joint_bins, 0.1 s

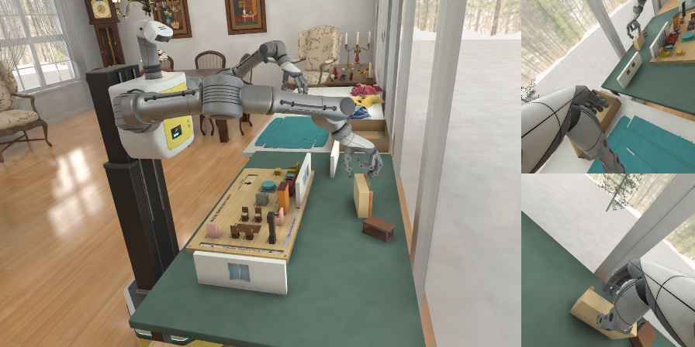R joints 95 42 -99 63 -92 44 -140, 803 -116 111, 0 0 -100, 99 13 0, 42, tips 14 22 134, 26 80 135, 7 80 135, -11 43 71. L joints -6 81 34 115 99 -83 -8, 473 541 235, 0 0 -100, -87 50 0, 104, tips 9 10 133, 25 -112 135, 7 -113 135, -11 -113 131. Torso joints 637. Base. Camera 786 -1186 596, -26 87 -41, 97 25 -8

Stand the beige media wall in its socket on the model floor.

126 127 128 127 127 126 129 104 128 128 128 128 128 128 128 128 128 128 128 128 128 128 128 128 128 128 128 255 128 128 128 128 128 128 128 128 128 128 128 128 128 128 128 128
